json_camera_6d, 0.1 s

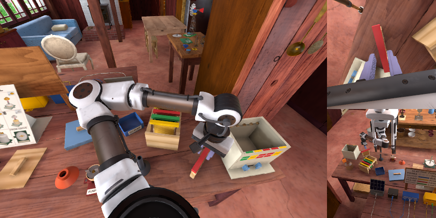R 150 162 474, -1 71 70, -78 -45 44, 26. Base. Camera 599, 0 -71 -70
{"arm": {"position": [0.150, 0.162, 0.474], "rotation": [-0.632, 0.540, -0.556, -0.775, -0.449, 0.445], "gripper": 0.026}, "base": [0.000, 0.000, 0.000]}

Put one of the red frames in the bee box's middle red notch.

{"arm": {"position": [0.150, 0.160, 0.476], "rotation": [-0.631, 0.541, -0.556, -0.775, -0.447, 0.446], "gripper": 0.026}, "base": [0.000, 0.000, 0.000]}
